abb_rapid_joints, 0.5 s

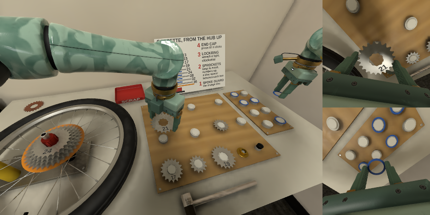R joints 92 69 -57 52 121 -131 -33, 498 -651 124, 2 1 -100, 86 -50 1, 43. L joints 127 -7 -107 81 143 -90 57, 467 -97 124, 1 1 -100, -77 -64 -1, 87. Torso joints 210. Base. Head -14 43. Camera 205 -24 441, 71 -18 -68, -25 -97 0
T_ROB_R: MoveAbsJ [92.3,69.4,-56.6,52.4,121.0,-131.0,-32.5], vmax, fine, tool0;
T_ROB_R: g_MoveTo 42.6;
T_ROB_L: MoveAbsJ [127.3,-6.5,-107.3,81.4,142.6,-90.1,57.5], vmax, fine, tool0;
T_ROB_L: g_MoveTo 86.7;
Set_torso [209.7];
Set_base [0.0,0.0,0.0];
Set_head [-14.2,43.0];

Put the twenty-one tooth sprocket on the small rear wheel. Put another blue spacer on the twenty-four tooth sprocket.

T_ROB_R: MoveAbsJ [92.3,69.4,-56.6,52.3,120.9,-131.0,-32.5], vmax, fine, tool0;
T_ROB_R: g_MoveTo 32.8;
T_ROB_L: MoveAbsJ [127.3,-6.7,-107.3,81.1,142.6,-90.2,57.5], vmax, fine, tool0;
T_ROB_L: g_MoveTo 76.9;
Set_base [0.0,91.5,0.0];
